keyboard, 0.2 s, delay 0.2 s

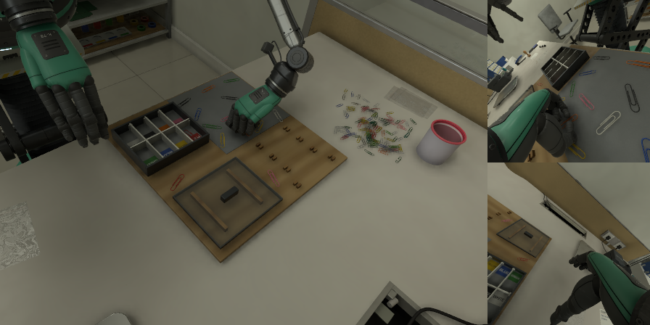R -211 403 426, 0 100 0, 64 0 -77, 96, tips 15 -12 123, 21 106 124, 4 106 125, -13 107 122, -28 104 102. L 75 602 624, -3 100 -1, 87 3 49, 0, tips 18 -34 106, 19 -56 108, 7 -43 72, -10 -41 65, -21 -39 59. Camera 609, 10 75 65, 99 -13 0

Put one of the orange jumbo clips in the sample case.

L> a30 r32 s3 q2 x1 thumb 0 -1 0 index 0 1 -1 middle 0 0 -1 ring 0 0 -1 little 0 -1 -2
